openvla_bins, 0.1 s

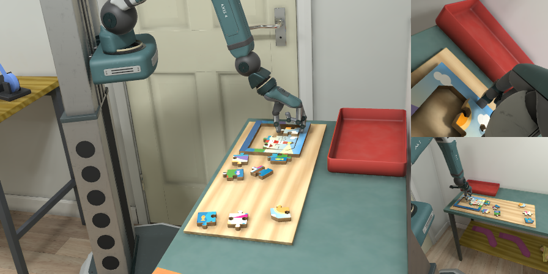R 256 -26 1582, 10 93 36, 94 4 -35, 35, tips 15 12 125, 15 80 126, 7 44 70. Camera 699, -10 -90 -42

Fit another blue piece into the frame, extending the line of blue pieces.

128 125 127 128 128 128 113 128 124 128 128 132 128 128 128 128
